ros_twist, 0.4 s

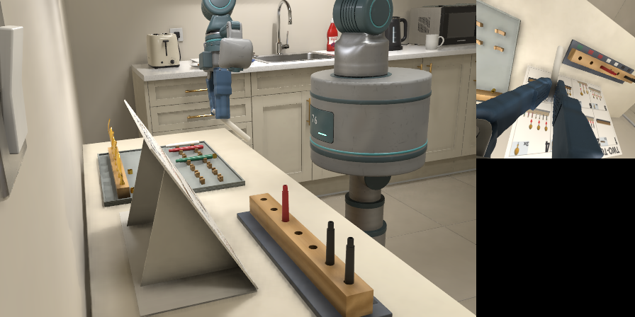R 511 206 222, 9 27 -96, -10 96 26, 9. Base. Camera 785 1216 444, -28 -91 -30, -95 30 -4

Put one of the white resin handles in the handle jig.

twist: {linear: {x: -0.038, y: 0.239, z: 0.002}, angular: {x: 0.00, y: -0.66, z: 0.05}}
gripper: {position: 0.000}
cmd_vel: {linear: {x: 0.000, y: 0.000}, angular: {z: 0.000}}
